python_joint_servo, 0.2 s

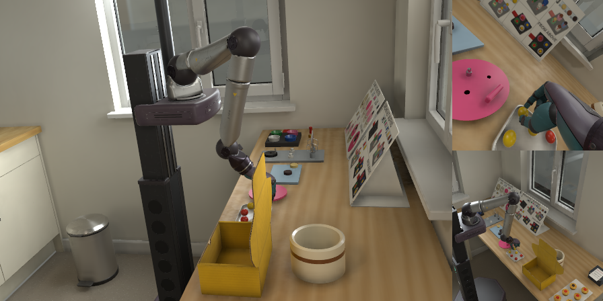R joints 33 74 -8 119 -43 -52 -5, 364 -141 38, 0 0 -100, 98 18 0, 7, tips 15 31 125, 15 62 126, 7 44 68, -10 41 61, -21 40 55. Torso joints 911. Base. Camera 692 -1524 719, -30 90 -32, 96 28 -10
arm.servo_j([0.571, 1.289, -0.144, 2.075, -0.755, -0.903, -0.079])
arm.gripper.move(0.007)
arm.move_thumb(0.015, 0.031, 0.125)
arm.move_index(0.015, 0.062, 0.126)
arm.move_middle(0.007, 0.044, 0.068)
arm.move_ring(-0.010, 0.041, 0.061)
arm.move_little(-0.021, 0.040, 0.055)
torso.move(0.911)
base.move(0.000, 0.000, 0.000)

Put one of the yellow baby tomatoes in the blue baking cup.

arm.servo_j([0.570, 1.233, -0.147, 2.114, -0.772, -0.890, -0.065])
arm.gripper.move(0.000)
arm.move_thumb(0.016, 0.036, 0.124)
arm.move_index(0.016, 0.057, 0.124)
arm.move_middle(0.006, 0.044, 0.069)
